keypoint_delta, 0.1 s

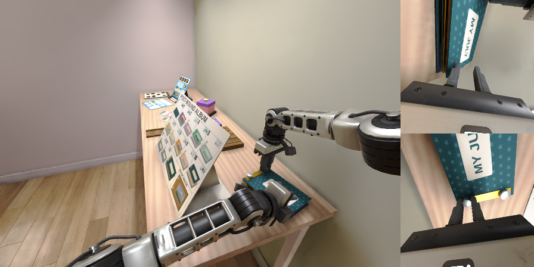R 251 429 495, 0 100 0, -87 0 -49, 19. L 262 418 329, 78 46 42, 40 -89 22, 30. Base. Camera 1276, 0 49 87, 100 0 0

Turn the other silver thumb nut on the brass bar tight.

R500500500496500499504500503 L499503501502498501497505498 B500500500
